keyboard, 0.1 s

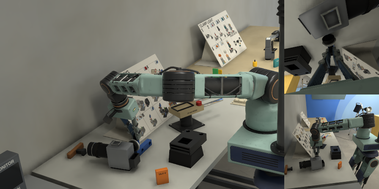R -102 773 1492, 20 93 32, -86 0 52, 9. Base. Camera 870, -4 38 93, 100 10 0

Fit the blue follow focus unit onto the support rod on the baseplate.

> r6 x9
